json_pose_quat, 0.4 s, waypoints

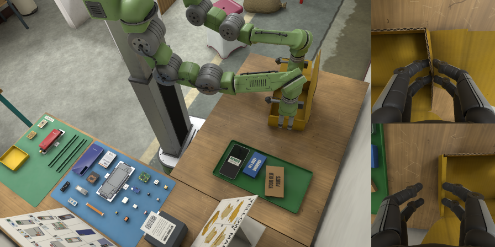R 594 -142 86, 1 2 -100, -6 100 2, 38, tips 18 -28 147, 18 26 144, -18 26 145, -18 -28 146. L 580 119 46, 1 0 -100, 0 100 0, 0, tips 19 4 146, 18 -10 146, -18 -7 143, -18 7 142. Base. Camera 636 -896 1128, -35 48 -80, 91 37 -17
{"right": {"position": [0.594, -0.142, 0.086], "rotation": [0.005, -0.030, 0.999, 0.011], "gripper": 0.038, "thumb": [0.018, -0.028, 0.147], "index": [0.018, 0.026, 0.144], "middle": [-0.018, 0.026, 0.145], "ring": [-0.018, -0.028, 0.146]}, "left": {"position": [0.580, 0.119, 0.046], "rotation": [0.006, -0.001, 1.000, 0.000], "gripper": 0.000, "thumb": [0.019, 0.004, 0.146], "index": [0.018, -0.010, 0.146], "middle": [-0.018, -0.007, 0.143], "ring": [-0.018, 0.007, 0.142]}, "base": [0.000, 0.000, 0.000]}

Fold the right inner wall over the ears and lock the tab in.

{"right": {"position": [0.592, -0.145, 0.067], "rotation": [-0.001, -0.027, 1.000, 0.002], "gripper": 0.043, "thumb": [0.018, -0.028, 0.146], "index": [0.018, 0.031, 0.149], "middle": [-0.018, 0.032, 0.149]}, "left": {"position": [0.582, 0.118, 0.045], "rotation": [0.005, -0.001, 1.000, 0.000], "thumb": [0.018, -0.004, 0.142], "index": [0.018, -0.001, 0.142], "middle": [-0.018, 0.002, 0.138], "ring": [-0.018, -0.002, 0.138]}}
